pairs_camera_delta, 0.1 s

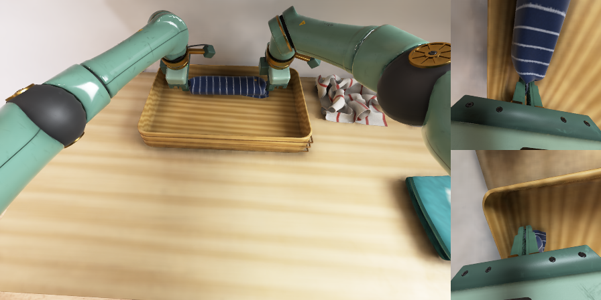R 136 -196 667, 2 26 96, 5 96 -26, 4. L -122 -198 676, 1 26 96, -5 96 -26, 5. Base. Head 3 54. Camera 1237, 0 -58 -81

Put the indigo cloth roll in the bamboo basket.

R: position x=+0 y=+1 z=+2 rotation rx=+0.5 ry=+0.0 rz=+0.0 grip=+1 | L: position x=+0 y=+1 z=+3 rotation rx=+0.0 ry=+0.2 rz=-0.1 grip=+1 | base forward=+0 left=+0 turn_left=+0.0
